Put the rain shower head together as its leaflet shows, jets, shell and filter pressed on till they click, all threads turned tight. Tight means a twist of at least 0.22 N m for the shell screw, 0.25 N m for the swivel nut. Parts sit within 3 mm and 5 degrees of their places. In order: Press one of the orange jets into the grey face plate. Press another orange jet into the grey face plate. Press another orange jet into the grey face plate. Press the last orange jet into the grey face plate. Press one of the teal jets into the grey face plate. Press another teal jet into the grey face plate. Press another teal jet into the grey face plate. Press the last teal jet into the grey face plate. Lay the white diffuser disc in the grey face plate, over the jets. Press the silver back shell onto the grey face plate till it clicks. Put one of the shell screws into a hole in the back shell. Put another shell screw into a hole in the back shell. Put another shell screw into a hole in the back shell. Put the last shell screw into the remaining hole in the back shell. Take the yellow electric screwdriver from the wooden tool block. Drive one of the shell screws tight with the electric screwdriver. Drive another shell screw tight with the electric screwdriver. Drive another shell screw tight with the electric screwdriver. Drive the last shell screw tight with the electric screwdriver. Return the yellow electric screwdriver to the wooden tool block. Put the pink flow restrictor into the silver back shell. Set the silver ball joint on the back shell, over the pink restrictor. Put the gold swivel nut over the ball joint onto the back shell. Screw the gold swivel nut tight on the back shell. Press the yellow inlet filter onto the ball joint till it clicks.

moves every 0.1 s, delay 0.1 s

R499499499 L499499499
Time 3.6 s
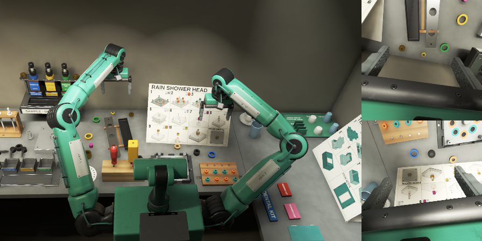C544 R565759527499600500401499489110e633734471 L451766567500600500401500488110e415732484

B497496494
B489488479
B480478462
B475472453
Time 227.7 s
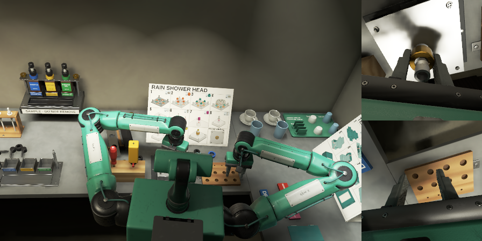C544 R591803485500600500400500505050e676748448 L524810508500600500591500458038e432767516

L500499500500513500500
L499499500500513500500
L499499500500513500500
L499499500500513500500e501499500
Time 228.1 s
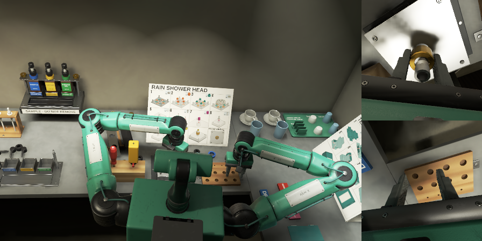C544 R591803485500600500400500505050e676748448 L524810508500600500581500441038e432768516

L500499500500510500500
L499499499500499500500
hold
hold
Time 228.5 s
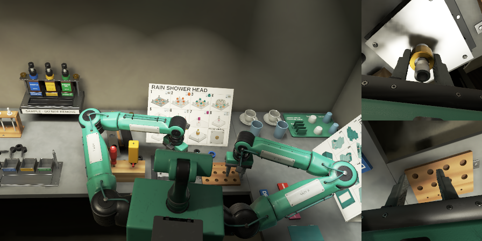C544 R591803485500600500400500505050e676747448 L524810508500600500576500436038e432768516

hold
hold
L499499499500504500500
L499499499500508500500
L499499500500507500500
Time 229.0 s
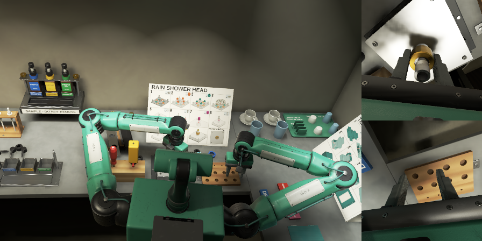C544 R591803485500600500400500505050e676747448 L524810507500600500575500433038e432768516

hold
L500499500
hold
L499499499500500500500
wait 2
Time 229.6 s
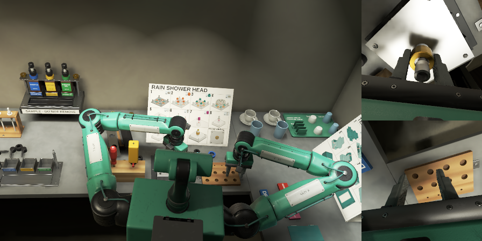C544 R591803485500600500400500505050e676747448 L524810507500600500572500431038e432768516

hold
L499499499500500500512
hold
hold
hold
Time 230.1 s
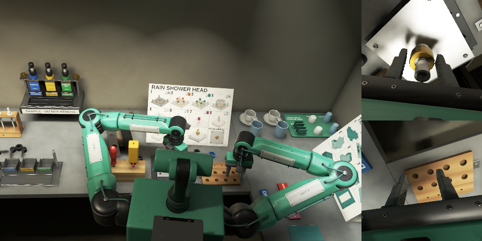C544 R591803485500600500400500505050e676747448 L524810507500600500572500431050e433768516

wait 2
L499499499
L500484500500502499500
L500466500500501499500
L498458500500490500500
L497461499499477501500e501472494
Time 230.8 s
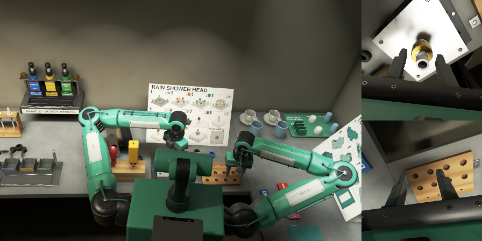C544 R591803485500600500400500505050e676747448 L524799508500600499575499434050e433762515

L493467502498466502500e496473492
L489472505498459501482e491477490
L483477507498457501500e485482488
L480481509497457500500e481486487
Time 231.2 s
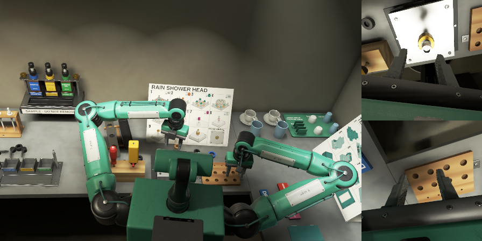C544 R591803485500600500400500505050e676747448 L520787510500600496599500485032e429752511

L478486511497456500500e478489486
L477490513497457500500e477492485
L476492513497457499500e475495484
L475494513498456499500e475496483
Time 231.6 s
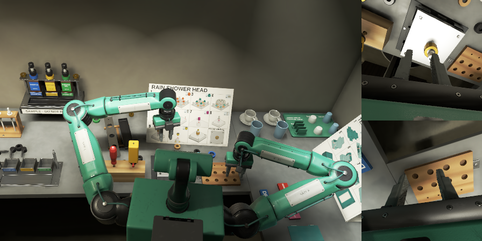C544 R591803485500600500400500505050e676747448 L510782516505600492588499548032e419748505

L475496514498456498500e475497483
L476498514499457498500e476499483
L476498515499457498500e477498482
L476499515499457498500
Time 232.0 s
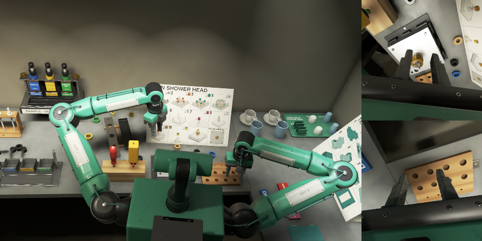C544 R591803485500600500400500505050e676747448 L500781523512599495541499591032e407747498

L476499516500457497500
L475500517500456497500
L476499517500456497500e484497483
L477499518501457498500e487495484
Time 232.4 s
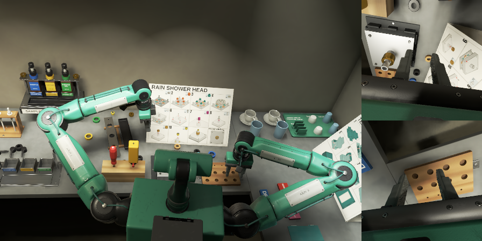C544 R591803485500600500400500505050e676747448 L490781531517598504477500597032e399747490

L477499519501457498500e489496486
L476499519501457498500e492497489
L476499520502456498500e494495490
L476499520503457499500
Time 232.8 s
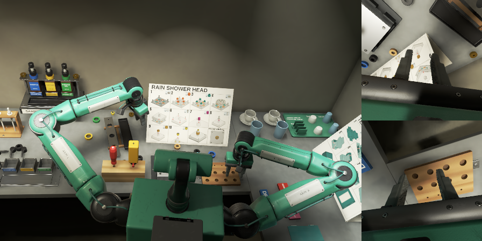C544 R591803485500600500400500505050e676747448 L480781540514598516423500564032e394745485

L473498524503464499500
L469499529502473499500
L466500536501482500500
L464500540501489500500e503502505
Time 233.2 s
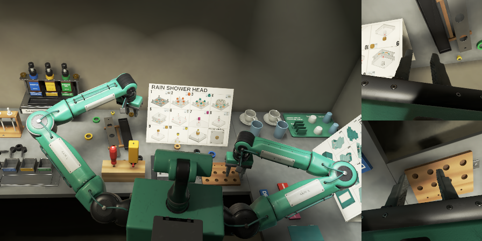C544 R591803485500600500400500505050e676747448 L468781553507597523403501526032e393745484

L465500543501492500500e505502508
L466499545501493500500e509502512
L469501545501494501500
L470505546501493501500
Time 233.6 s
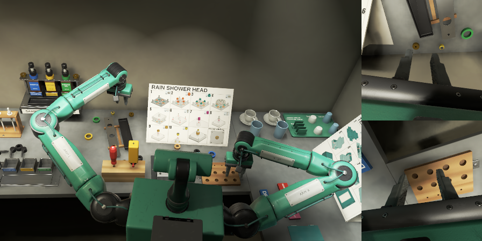C544 R591803485500600500400500505050e676747448 L454781573504597524401500515032e396746488

L473514544501493500500
L476525540501493500500
L480536532501493500500e510514516
L484544525502493500500e507516514
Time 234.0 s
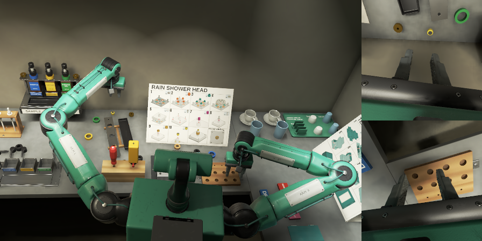C544 R591803485500600500400500505050e676747448 L444792591502597524400501504032e402751495

L489550517502493501500e503521511
L493553511501493501500e502522509
L496549506501494500500e501520508
L499540502501495500500e500517505
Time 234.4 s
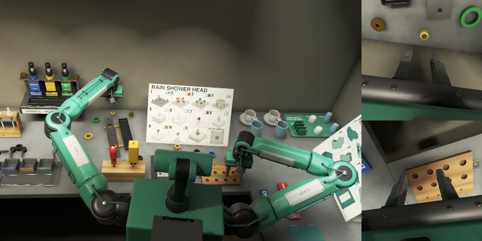C544 R591803485500600500400500505050e676747448 L441813597499597526400500493032e402760498

L500524499e500510503
L500509498
hold
hold
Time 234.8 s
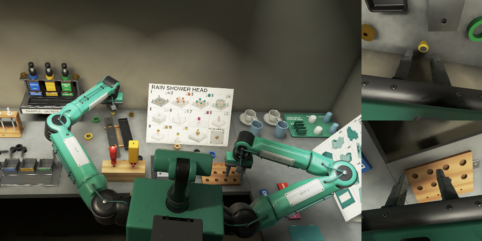C544 R591803485500600500400500505050e676747448 L440820597498597526400500491032e402762499

hold
hold
L501498499
hold
L501498499
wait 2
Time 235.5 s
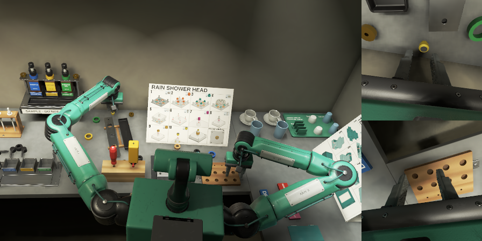C544 R591803485500600500400500505050e676747448 L441820597498596526400500491032e402762499

L499510499500499500500
L498519499
L498515498
L499505498
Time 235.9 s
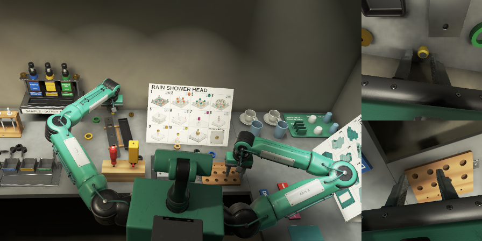C544 R591803485500600500400500505050e676747448 L440825597497597526400500490032e401764499

hold
L500499499
L500499499500500500468
hold
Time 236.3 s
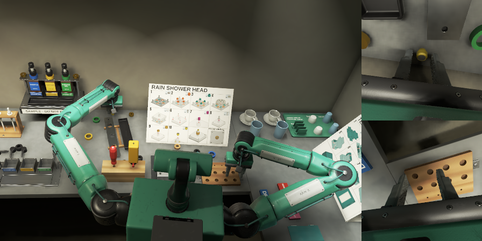C544 R591803485500600500400500505050e676747448 L440826597497597526400500490026e401765499

hold
hold
L501489499
L502473498500501500500
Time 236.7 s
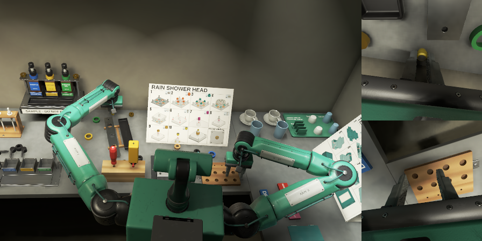C544 R591803485500600500400500505050e676747448 L440824597497597526400500490017e401764499

L505459494e503483498
L510453488500501500500e502479495
L518453481500502500500e500479493
L525460475500502500500e499481492
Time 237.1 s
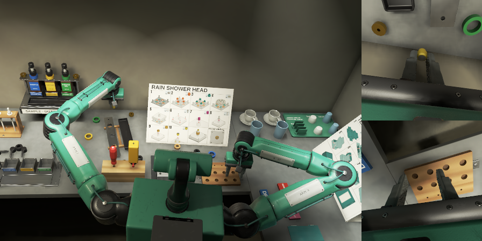C544 R591803485500600500400500505050e676747448 L444806592498596526400500492017e401756496

L530468470500502500500
L533475467499502500500
L535481464499502500500
L537486463499502500500
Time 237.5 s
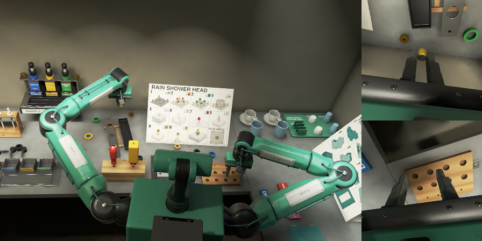C544 R591803485500600500400500505050e676747448 L458795578498596526400500495017e400750492

L537490462500502499500e501489496
L538493461500502499500e503488497
L538495461500502500500e505490500
L538495462499502500500e508490502
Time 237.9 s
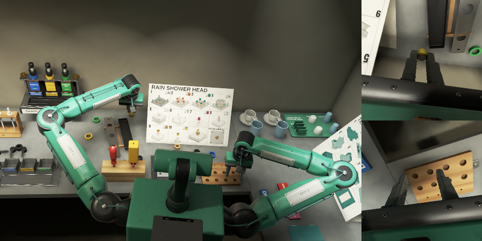C544 R591803485500600500400500505050e676747448 L473792562499596527400500498017e400745491

L538495463499502499500
L538495462499502499500
L538495462500502500500
L539495461500502500500
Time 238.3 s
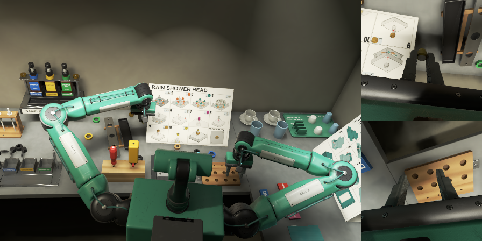C544 R591803485500600500400500505050e676747448 L489790545500596526400500501017e405740492

L538495461500502500500e519484506
L538495462499502500500e522483507
L537496462499502500500e524484508
L538498462500502499500e526485508
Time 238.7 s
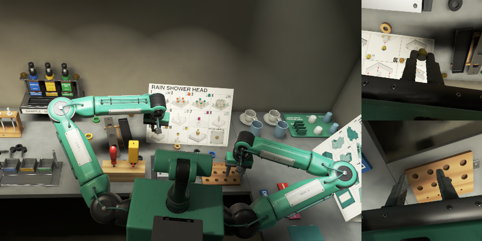C544 R591803485500600500400500505050e676747448 L505788528500597526400500504017e414733494

L538498462500502499500e528484508
L537500462500502500500e532485509
L532504467500502500500e530488509
L525509474e524493508
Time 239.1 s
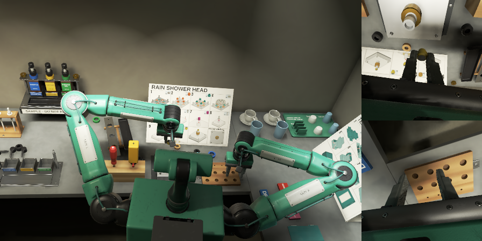C544 R591803485500600500400500505050e676747448 L520789512501596527400500506017e427726497

L515509484499501499500
L505505492
hold
hold
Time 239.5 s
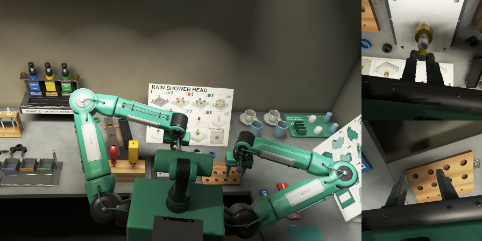C544 R591803485500600500400500505050e676747449 L524791508502597526400500507017e431726498

hold
hold
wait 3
L499503498
L499507497
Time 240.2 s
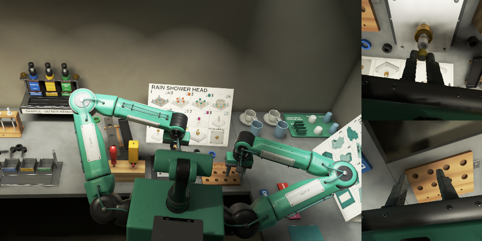C544 R591803485500600500400500505050e676747448 L524792508502597526400500507017e431726499

L499507498
L499506500
L499505501
L499504500
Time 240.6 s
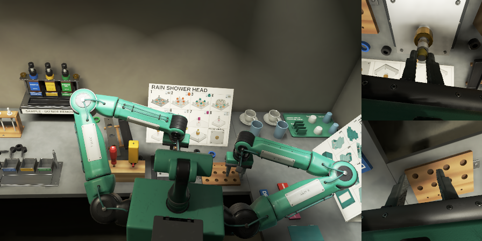C544 R591803485500600500400500505050e676747448 L524795508502597526400500507017e432727500

L499503499
L499504498
L499505498
hold
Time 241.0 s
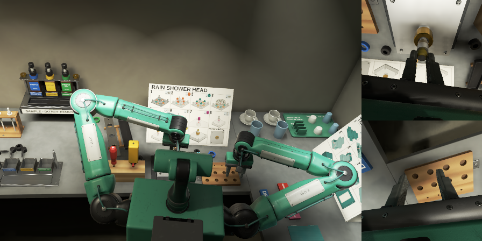C544 R591803485500600500400500505050e676747448 L524795508503596526400501507017e432727500

hold
L499503499
L499501499
L498501500
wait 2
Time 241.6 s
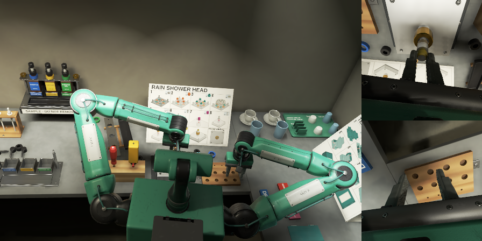C544 R591803485500600500400500505050e676747448 L524795508502597526400500507017e431728500

L499500499
hold
L499501499
L499502499
L499503499
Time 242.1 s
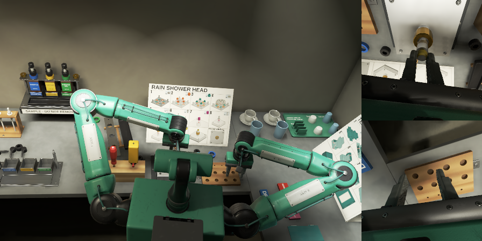C544 R591803485500600500400500505050e676747448 L524796508502597526400500507017e432728500

L499502499
hold
hold
L499504499
L499507499
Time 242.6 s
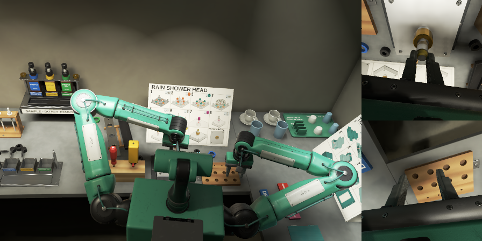C544 R591803485500600500400500505050e676747448 L524796508502597526400500507017e432728500

L499510499
L498512499
L498512500
hold
hold
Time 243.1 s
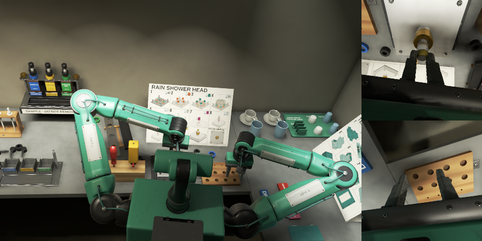C544 R591803485500600501400500505050e676747449 L524797508502596526400501507017e432728500

L498506500
L498501499
L498500499
L498499500501500500510
hold
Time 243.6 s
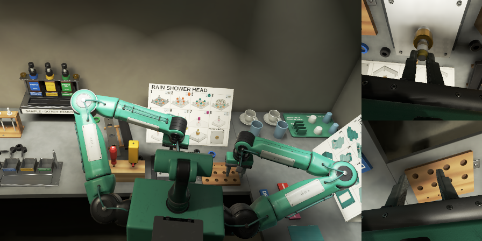C544 R591803485500600500400500505050e676747448 L524797508502597525400500507017e432728500

L499500499
hold
L499497498e500497498
L497482497498500500500e496494494
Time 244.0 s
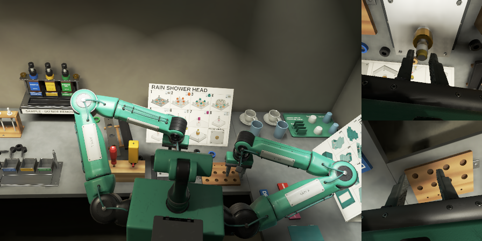C544 R591803485500600500400500505050e676747448 L524797508502596526400500507027e432728500

L494467495496500500500e491492490
L489457492494500500500e487491487
L485452489492500500523e485491485
L483452488492500500500
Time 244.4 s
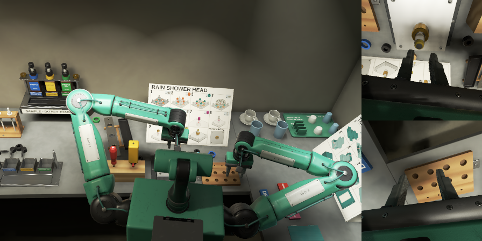C544 R591803485500600500400500505050e676747448 L521782506502598520400500507028e426723495

L482452487492500501500
L481452486491500501500
L482453486491500500500
L484459488493500500500e493493488
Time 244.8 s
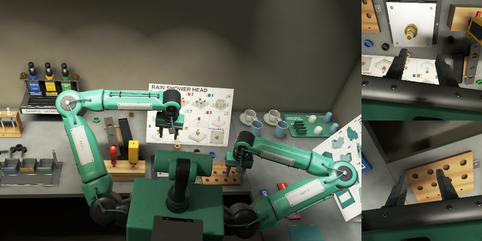C544 R591803485500600500400500505050e676747448 L513762501501600507400500507050e421721489

L487468491495500501500e497492490
L492482494497500501500
hold
L499500499
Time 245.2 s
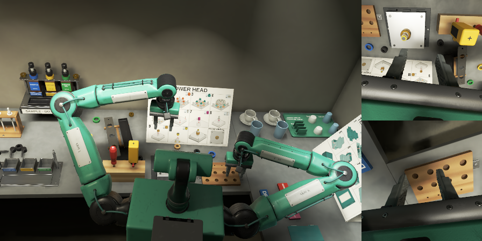C544 R591803485500600500400500505050e676747448 L509750498500600500400500508050e419719486

hold
hold
hold
hold
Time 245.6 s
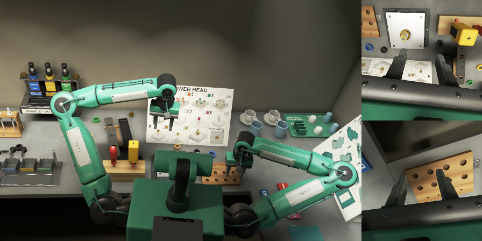C544 R591803485500600500400500505050e676747448 L509751498500600500400500508050e420719486

hold
hold
hold
hold
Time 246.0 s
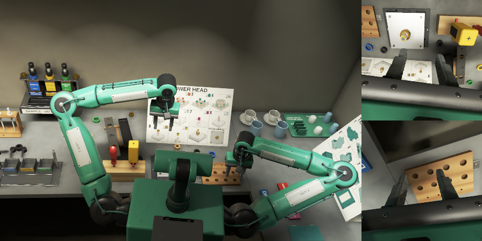C544 R591803485500600500400500505050e676747448 L509751498500600500400500508050e420719486

done
